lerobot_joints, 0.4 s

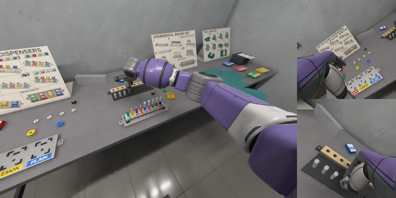R joints 102 29 -72 75 44 -66 47, 689 -134 35, 0 0 -100, 100 0 0, 1, tips 15 34 124, 16 56 126, 7 44 70, -10 40 61. L joints 122 93 -46 125 96 -95 33, 379 358 322, 0 0 -100, -100 0 0, 96, tips 15 12 123, 21 -106 124, 4 -106 125, -13 -107 122. Torso joints 338. Base. Head -25 45. Camera 185 -35 440, 64 -31 -70, -43 -90 0
{"right_j1.pos": 101.7, "right_j2.pos": 29.3, "right_j3.pos": -71.7, "right_j4.pos": 74.5, "right_j5.pos": 44.3, "right_j6.pos": -65.6, "right_j7.pos": 47.4, "right_grip.pos": 1, "right_thumb_x.pos": 15.2, "right_thumb_y.pos": 34.1, "right_thumb_z.pos": 124.2, "right_index_x.pos": 15.9, "right_index_y.pos": 56.0, "right_index_z.pos": 126.0, "right_middle_x.pos": 6.7, "right_middle_y.pos": 43.8, "right_middle_z.pos": 69.9, "right_ring_x.pos": -9.8, "right_ring_y.pos": 40.5, "right_ring_z.pos": 61.5, "left_j1.pos": 122.4, "left_j2.pos": 93.1, "left_j3.pos": -45.7, "left_j4.pos": 125.1, "left_j5.pos": 95.6, "left_j6.pos": -94.7, "left_j7.pos": 33.0, "left_grip.pos": 100, "left_thumb_x.pos": 15.1, "left_thumb_y.pos": 12.0, "left_thumb_z.pos": 123.1, "left_index_x.pos": 21.1, "left_index_y.pos": -105.7, "left_index_z.pos": 124.2, "left_middle_x.pos": 4.0, "left_middle_y.pos": -106.2, "left_middle_z.pos": 125.3, "left_ring_x.pos": -12.5, "left_ring_y.pos": -106.9, "left_ring_z.pos": 121.5, "t1.pos": 337.6, "forward.pos": 0.0, "left.pos": 0.0, "turn_left.pos": 0.0, "pan.pos": -25.5, "tilt.pos": 44.6}

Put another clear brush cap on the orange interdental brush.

{"right_j1.pos": 107.0, "right_j2.pos": 34.7, "right_j3.pos": -70.9, "right_j4.pos": 87.6, "right_j5.pos": 47.8, "right_j6.pos": -75.1, "right_j7.pos": 51.3, "right_grip.pos": 0, "right_thumb_x.pos": 15.2, "right_thumb_y.pos": 39.1, "right_thumb_z.pos": 123.2, "right_index_x.pos": 17.1, "right_index_y.pos": 49.6, "right_index_z.pos": 124.4, "right_middle_x.pos": 6.7, "right_middle_y.pos": 43.8, "right_middle_z.pos": 66.9, "right_ring_x.pos": -9.8, "right_ring_y.pos": 41.5, "right_ring_z.pos": 59.5, "left_j1.pos": 122.4, "left_j2.pos": 93.1, "left_j3.pos": -45.8, "left_j4.pos": 125.1, "left_j5.pos": 95.6, "left_j6.pos": -94.7, "left_j7.pos": 33.0, "left_grip.pos": 100, "left_thumb_x.pos": 15.1, "left_thumb_y.pos": 12.0, "left_thumb_z.pos": 123.1, "left_index_x.pos": 21.1, "left_index_y.pos": -105.7, "left_index_z.pos": 124.2, "left_middle_x.pos": 4.0, "left_middle_y.pos": -106.2, "left_middle_z.pos": 125.3, "left_ring_x.pos": -12.5, "left_ring_y.pos": -106.9, "left_ring_z.pos": 121.5, "t1.pos": 338.1, "forward.pos": 0.0, "left.pos": -0.2, "turn_left.pos": 0.0, "pan.pos": -25.4, "tilt.pos": 44.5}
